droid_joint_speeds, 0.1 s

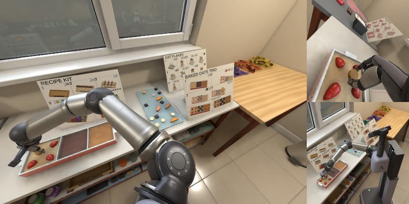R joints 107 21 56 71 -90 -39 42, 649 -30 68, -1 0 -100, 97 26 -1, 16, tips 13 19 105, 13 57 105, 6 38 54, -9 36 48. Torso joints 658. Base. Head -67 45. Camera 82 -76 573, 27 -65 -71, -92 -38 0

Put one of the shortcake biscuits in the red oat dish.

[-0.06, -0.05, -0.07, -0.01, -0.08, 0.09, 0.11, 1.00, 0.000, 0.000, 0.000, 0.000, 0.000, 0.000, 0.000, 0.000, 0.000, 0.000, 0.000, 0.000, 0.000, 0.000, 0.000, 0.00, 0.00, 0.00]
